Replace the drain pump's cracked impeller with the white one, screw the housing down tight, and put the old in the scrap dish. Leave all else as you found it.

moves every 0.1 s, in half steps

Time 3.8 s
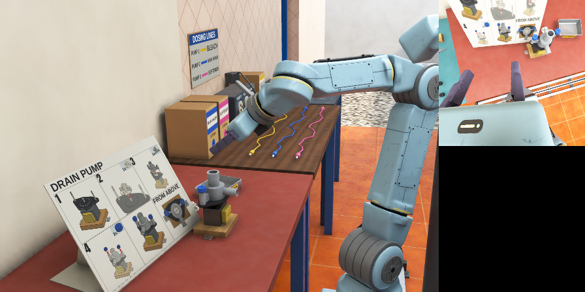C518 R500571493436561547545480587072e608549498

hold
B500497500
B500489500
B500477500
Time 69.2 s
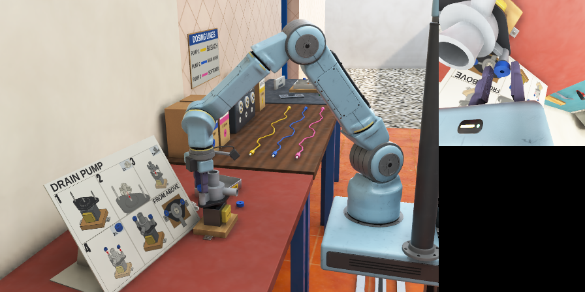C518 R483624538500600500536500407033e549525536

R484500497500614500500
R486500501500614500500
R488500505498614499500
R487500510498616499500
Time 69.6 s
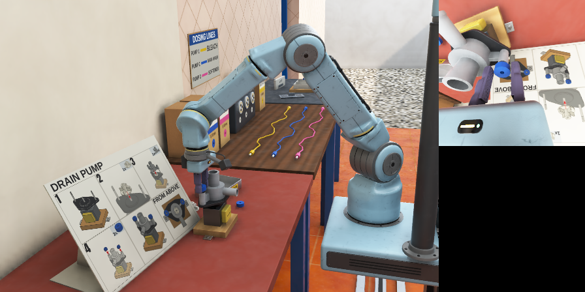C518 R480624538500600500451500413033e547528528

R488500511500616500500e490522455
R493502512500614500500e491524454
R495500512500612500500e490522458
R497500516498616499500e492522460
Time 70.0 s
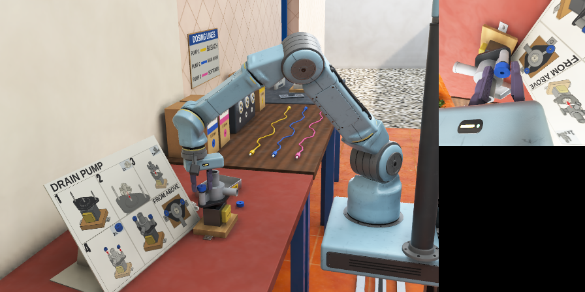C518 R478624540500600500404500474033e546533518

R501502514498612499500e492526460
R504502514500614500500
R508500512500614500500
R511500512499614502500
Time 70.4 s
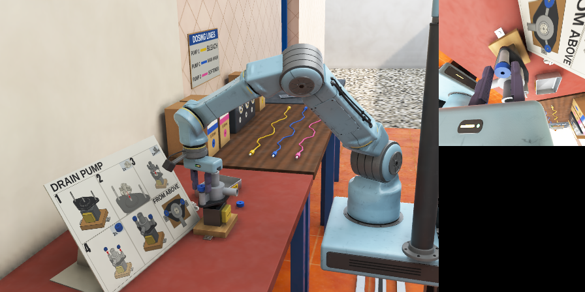C518 R479624544500600500425500566033e544539509

R512502510500616500500
R515500504498616499500
R514500502500614500500e494548445
R512500502500580500500e495538459
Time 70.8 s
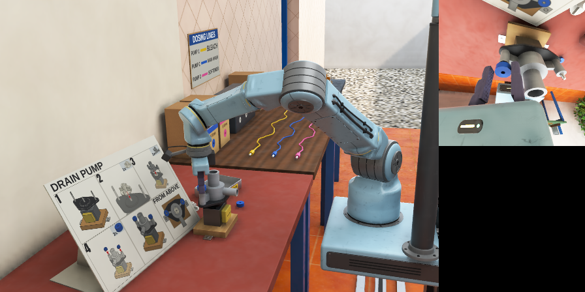C518 R481624545500600500503500600033e543548498

R506502499500532500500
R502500501500506500500
R500500500
R498500499500498500467
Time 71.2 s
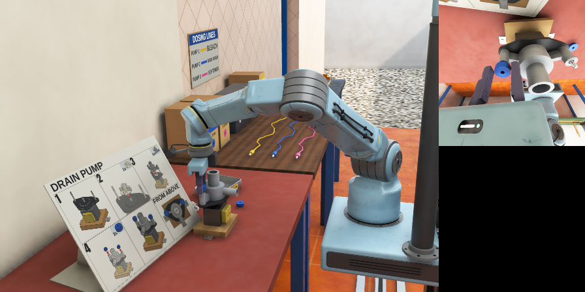C518 R482624545500600500518500598033e543550496

R500500497
R499500494
R497500497500466500500
R491500498500418500500
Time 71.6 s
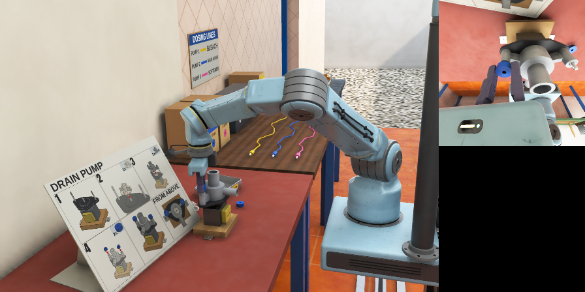C518 R482624544500600500508500600024e543549497

R487500497500390500500
R488500495500384500500
R488498493500382500500
R491498490502384501500
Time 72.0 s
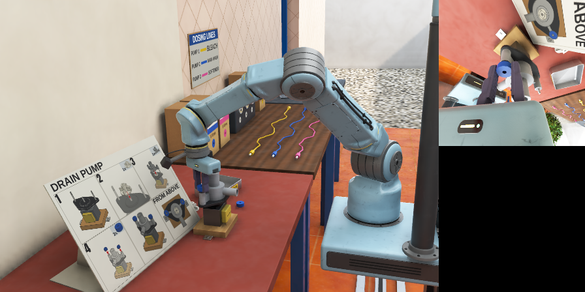C518 R480624543501600500429501570023e544539508

R493498489502384501500
R495496488500386500500
R497496487500384500500e508476540
R500494487502386501500e509478536
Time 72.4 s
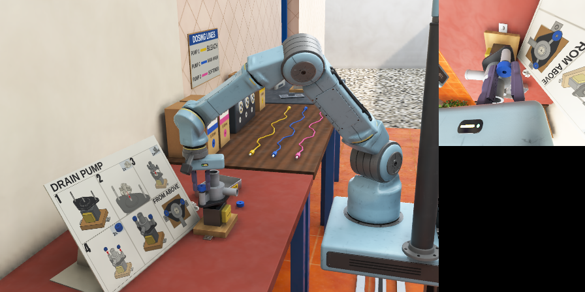C518 R479624541501600500401501489023e546533518

R503494487502386501500e511476540
R505494488499384502500e511478540
R508494491500382500500
R509494492502384501500
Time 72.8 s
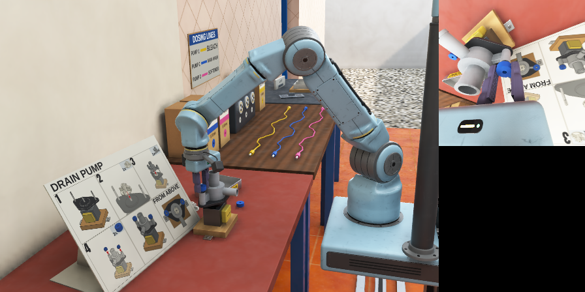C518 R480624539501600500446501416023e547529527

R509492495499386502500
R511492496500386500500
R511494499502382501500
R510494503500384503500
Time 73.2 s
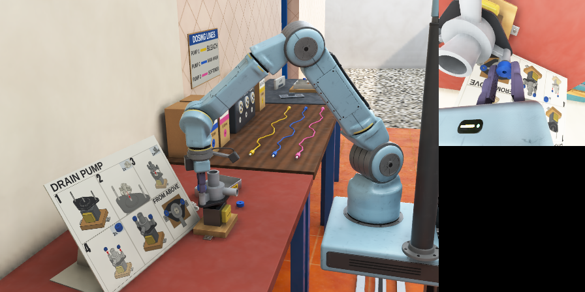C518 R482624539501600500520500402023e549526536

R509494505502388501500
R508494506502390501500
R506492508502390501500e507492529
R505496509500392500500e504496527
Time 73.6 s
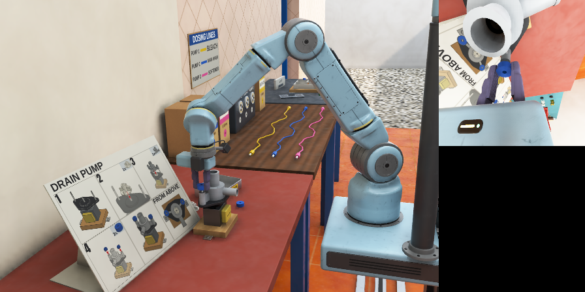C518 R484623540500600501592500461023e550524544

R501502511500390500500
R498502512500392500500
R498500509500410500500
R499500504500456500500
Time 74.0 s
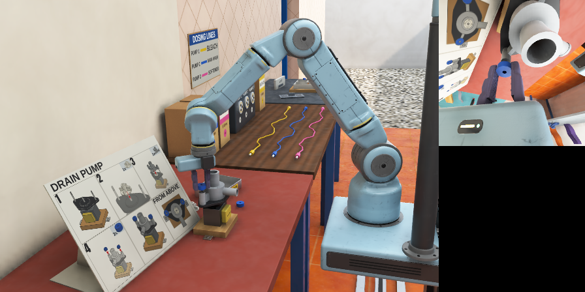C518 R484623542500600500595500531023e550524551

hold
R500500500500500500500
hold
R508492496500502500500
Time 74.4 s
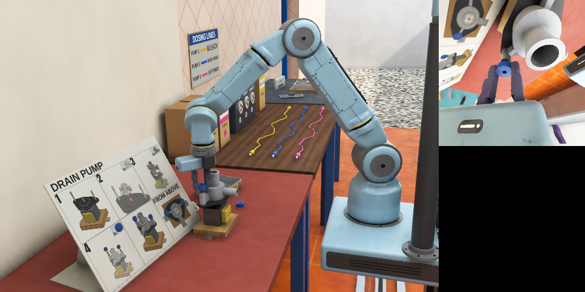C518 R484623542500600500591500542023e550524551

R524474486500510500500
R548476470498518499500
R572500451498526499500
R574534439500534500500
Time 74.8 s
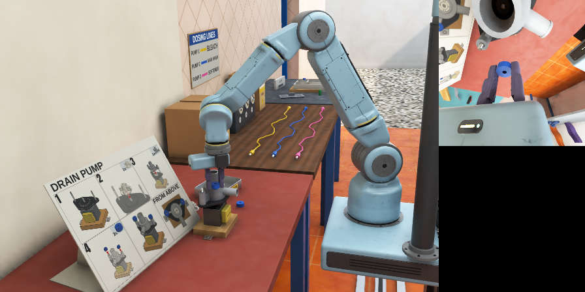C518 R496621535500600500596500526023e558519548

R568554434500536500500
R558564434500534500500
R547578435498534499500
R533586442498536499500
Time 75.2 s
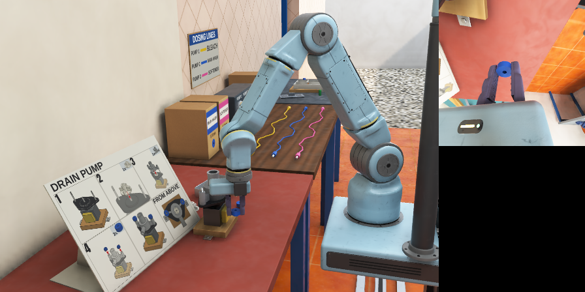C518 R508637520500600500600500500023e557520539

R522594451500536500500
R511588465500530500500
R504574480500524500500
R499556492500516500500
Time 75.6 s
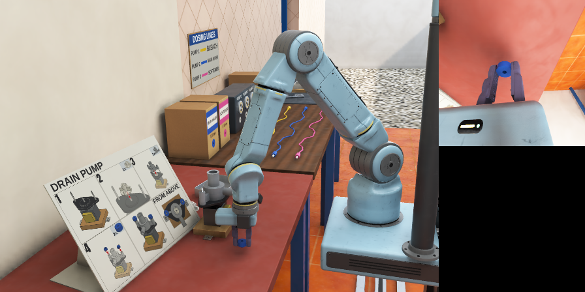C518 R510655514501600500598499478023e545530529

R500540497500508500500
R500524500
R500510500
hold
R500506500500500500500
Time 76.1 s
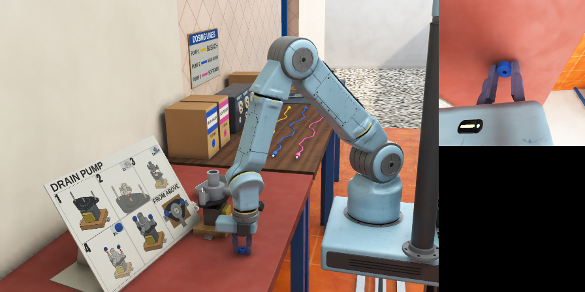C518 R510659514500600500597500476023e542533527

hold
hold
R500502500500500500513
R501500498
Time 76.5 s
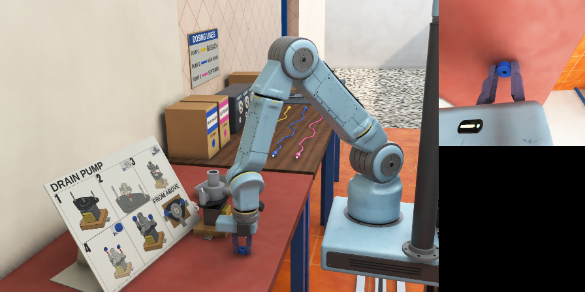C518 R510659514500600500597500476026e542533526

R504498498
R507498498
hold
hold
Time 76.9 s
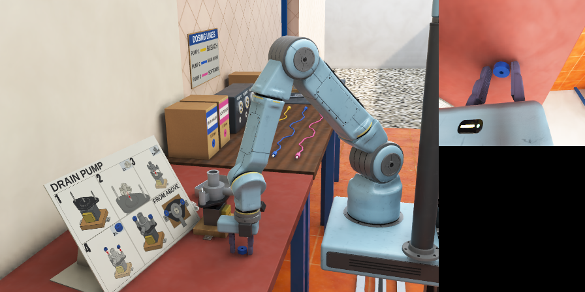C518 R511659513500600500597500476036e542533526

hold
R502472504504492498516e524482496
R501442508510482498500e547466497
R498424527520460498500e558458496
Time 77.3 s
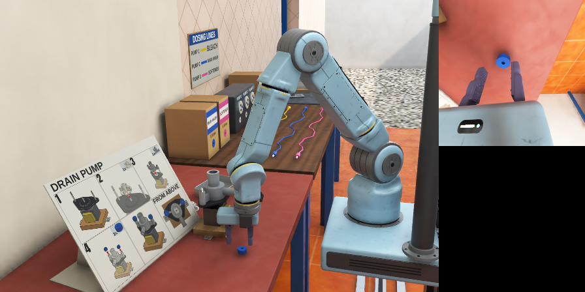C518 R511650515500600505599500487051e547529526

R495418550533438498500
R490416562539428504500
R487422569538426508500
R479424576538426514500
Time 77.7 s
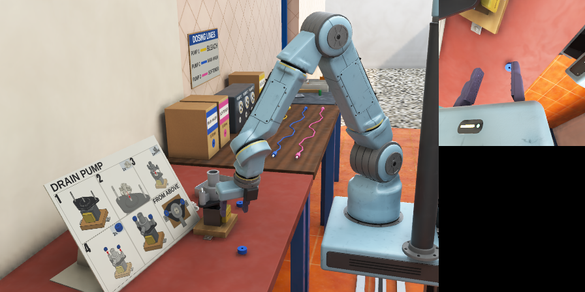C518 R508633529486595529592501540052e562520527

R474426578537426518500
R475436568530434520500
R477448559522444521500
R478454552519450518500
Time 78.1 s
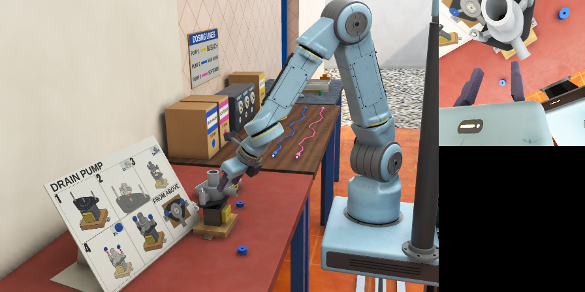C518 R503619544457584534562501578052e575514533

R484466538513462516500e534488515
R485478527508474512500
R488482521507478511500
R489482522505480509500
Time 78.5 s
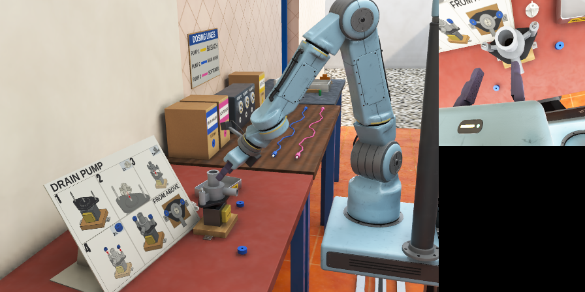C518 R500614549444578529546501589052e581512536

R489482522505480509500
R489482522507478511500
R490484518505480509500
R493490512503488505500
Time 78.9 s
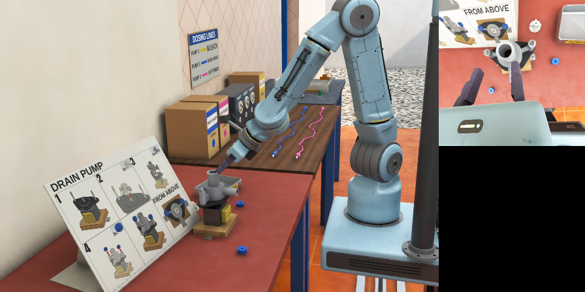C518 R498611553435572522532500595052e583510541

R494496508502492504500
R493500505500494503500
R495500506500494503500
R496500505500494503500
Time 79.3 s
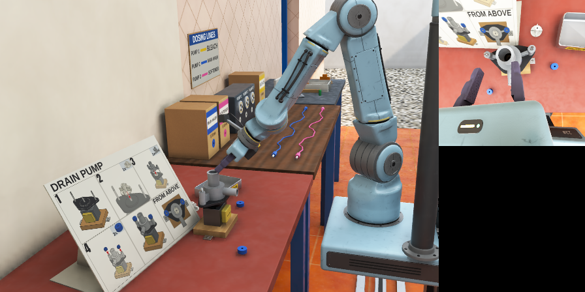C518 R496610555432571519526500596052e582510543

R495500506502494504500
R495498506502494504500
R495500506500494503500
R496500505500494503500
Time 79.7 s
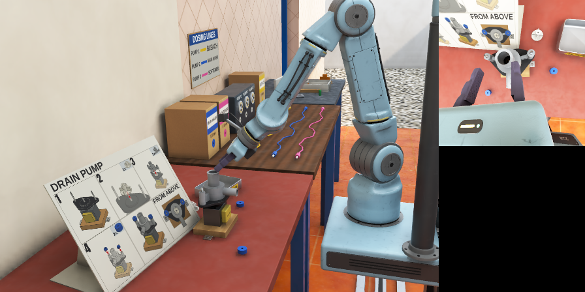C518 R495610556429569516522500598052e582510545

R496500505502494501500e496500517
R496502505502494501500e495500525
R494502508500494503500e495502527
R495500506500494503500e497502526
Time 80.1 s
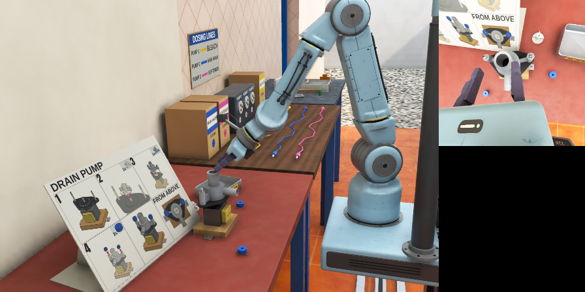C518 R494611557427567513517500598052e581511550

R496496505500494503500e500500528
R497496503500496503500e501500521
Re499500510
hold
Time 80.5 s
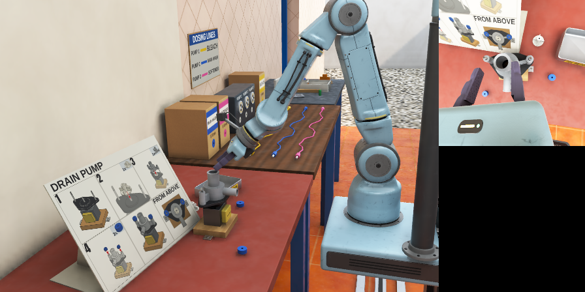C518 R494610558426566511515500599052e581511554

hold
hold
R490518502
R480538502
R475548502
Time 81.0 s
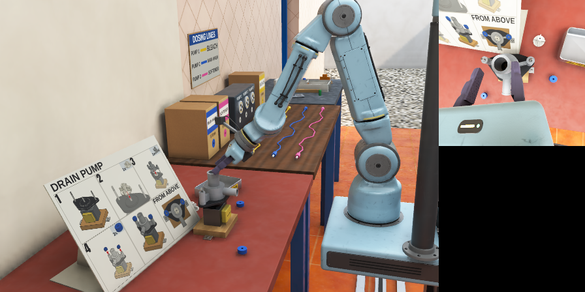C518 R491614558426566511515500599052e575512556

R479544503e442526548
R483538504e450526547
R485530506e462520533
R493516499e479512516
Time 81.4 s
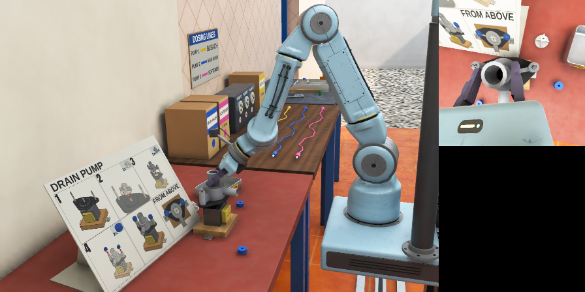C518 R487623559426566511515500599052e564517565

hold
R500500500
hold
R500500500500500500460
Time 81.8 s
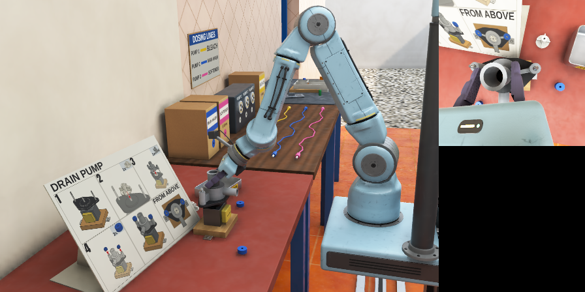C518 R487623559426566511515500599052e563518565

R499500494500500500460
R498500490500500500460
R498500493500500500460
R500500497500500500466
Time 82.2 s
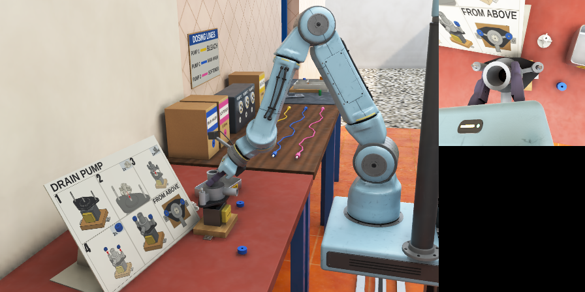C518 R487623557426566511515500599033e563518564

hold
hold
hold
hold
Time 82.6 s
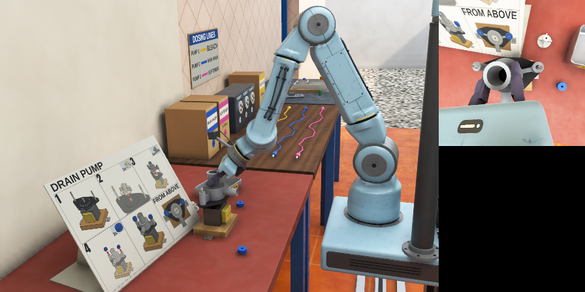C518 R487623557426566511515500599033e563518564

R500472500
R498444499
R499430494
R494434485500496500500
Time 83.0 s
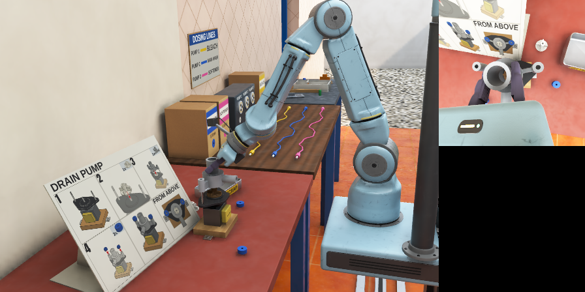C518 R487612557426566512515500599032e572513560

R485450449500492500500
R475466411499488502500
R470486402500488500500
R468496398500488500500
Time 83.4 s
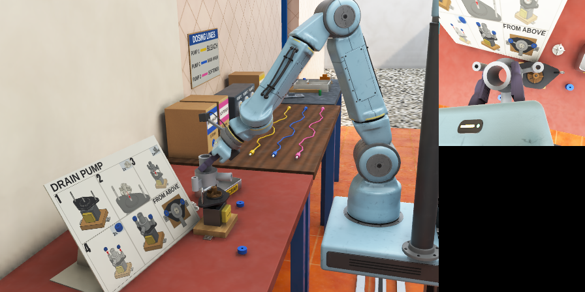C518 R481606539425566505507500600032e575512553

R468510398500488500500
R469524399499488502500
R472546412499488502500
R478566430500486500500
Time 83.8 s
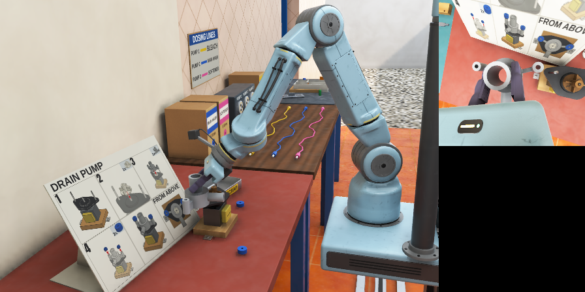C518 R475613518425566499498500600033e562517547

R484586453500486500500
R492598475500488500500
R496606489500488500500
R498600496499488502500
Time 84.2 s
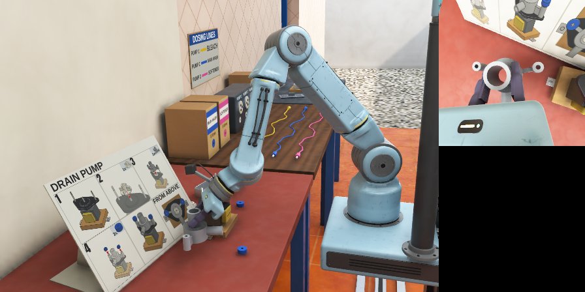C518 R474635513425566492488499599032e543529548

R500582500497490500500
R500562500498492499500e449550520
R501542498e461540525
R500528500e470534527
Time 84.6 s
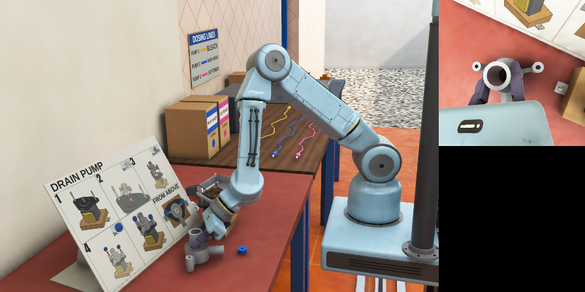C518 R474647513426566488484500599032e530540553

R500516503e483520520
R502504501e496506507
hold
hold
R500502500500500500519
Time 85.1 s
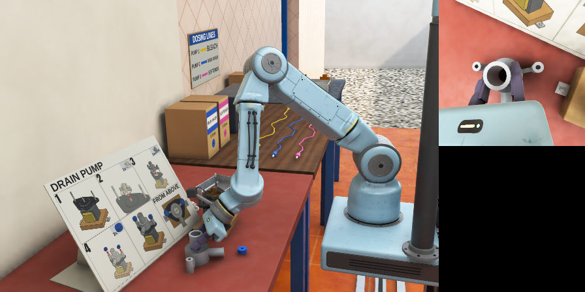C518 R474648513426566488484500599032e528543555

R500500500
R499500507
R498498512e500502516
Re500502516
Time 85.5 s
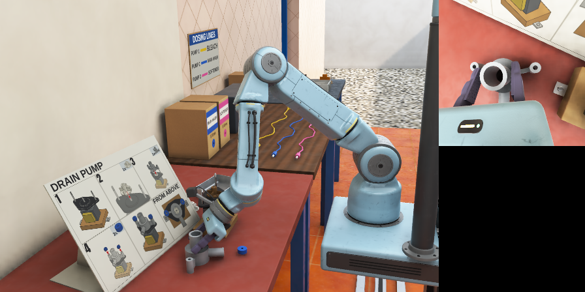C518 R473648514426566488484500599052e528543557

hold
hold
hold
R515476504
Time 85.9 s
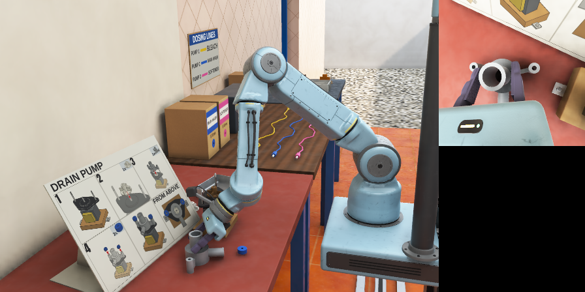C518 R474648514426566488484500599052e528543558

R529450506
R538434514500504500500
R538434524501508498500
R537436549501514498500
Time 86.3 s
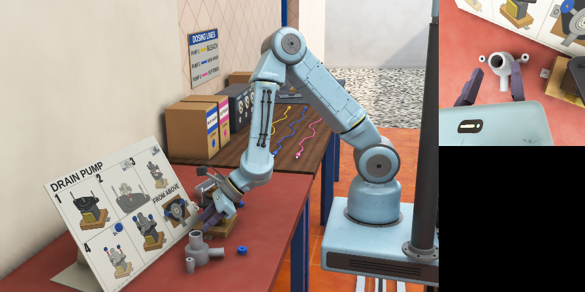C518 R481635518426566490487500599052e541531558

R536438572500518500500
R531446588500520500500
R526454594500520500500
R523460600500520500500
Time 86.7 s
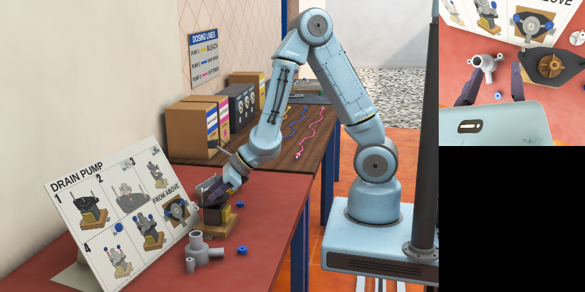C518 R488622539425566502503500600052e559519562

R521470600500520500500
R513488584500516500500
R506504565500512500500
R502506535500508500500
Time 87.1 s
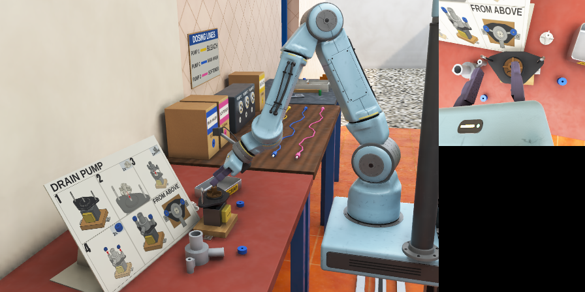C518 R490620554426566510513500599052e568516566

hold
hold
hold
R494520501500500500478
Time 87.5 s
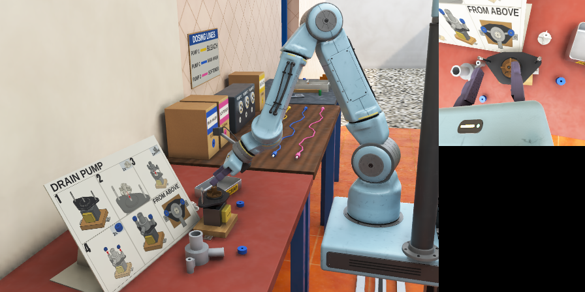C518 R490620556426566511515500599052e568516566

R492538501
R489542501
R494530501
R497518500
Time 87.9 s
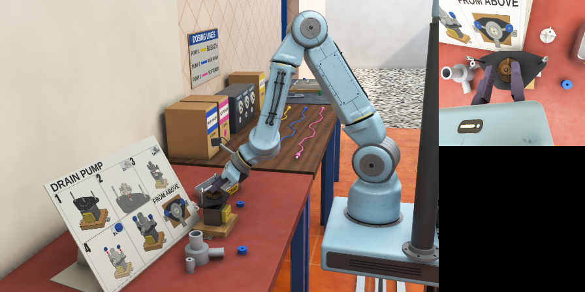C518 R489628556426566511515501599030e559521571

hold
hold
hold
R498500496500500500470
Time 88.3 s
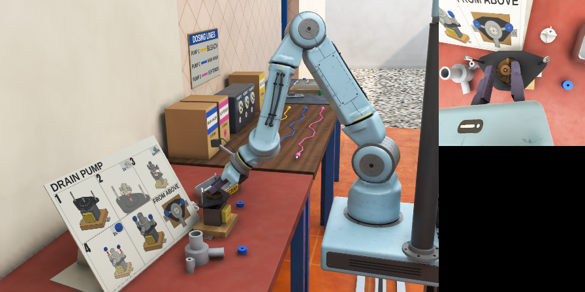C518 R489628556426566511515500599030e558522571

R498500493
R499500494
hold
hold
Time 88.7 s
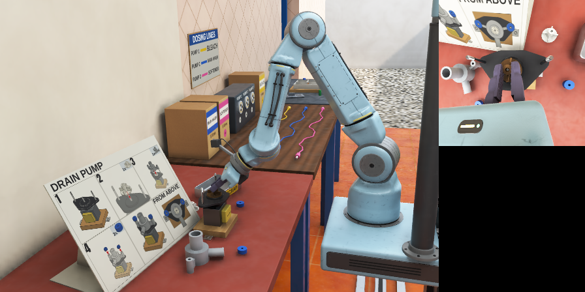C518 R489628555426566511515500599014e557522570

hold
hold
R498474499
R500446503
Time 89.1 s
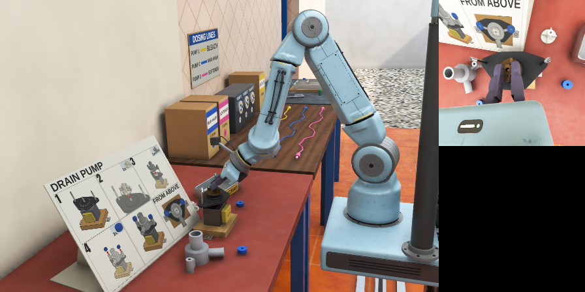C518 R488627555426566511515500599014e560520569

R503430521
R504436545500502500500
R509458565
R510480573500502500500
